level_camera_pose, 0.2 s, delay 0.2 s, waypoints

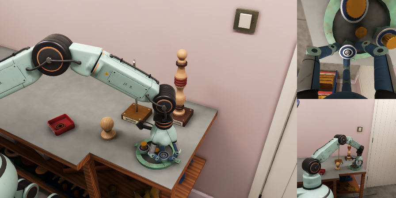R 41 737 689, 0 100 0, 81 0 59, 38, tips 0 -24 146, 25 15 146, -24 14 146. Base. Camera 1496, -1 57 82, 100 2 0
R510684422500600500581500559038t500500500i500500500m500500500 B500500500

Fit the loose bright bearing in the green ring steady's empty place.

R510680422500600500575500566053t500490500i505502501m494503501
